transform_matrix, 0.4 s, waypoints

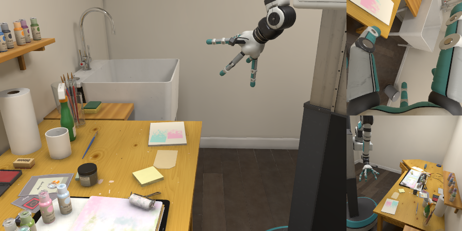R 58 -396 300, -1 -76 -65, -90 -27 33, 156, tips 0 -86 147, 113 -37 129, 51 70 147, -51 70 147, -113 -37 129. Camera 972 382 572, -57 -72 -38, -77 63 -3
matrix: 0.428 -0.904 -0.006 0.058 -0.590 -0.275 -0.759 -0.396 0.684 0.328 -0.651 0.300; gripper: 0.156; thumb: 0.000 -0.086 0.147; index: 0.113 -0.037 0.129; middle: 0.051 0.070 0.147; ring: -0.051 0.070 0.147; little: -0.113 -0.037 0.129

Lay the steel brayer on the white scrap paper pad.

matrix: 0.567 -0.819 0.086 0.110 -0.595 -0.480 -0.645 -0.381 0.569 0.315 -0.760 0.285; gripper: 0.126; thumb: 0.000 -0.072 0.147; middle: 0.041 0.055 0.147; ring: -0.041 0.055 0.147
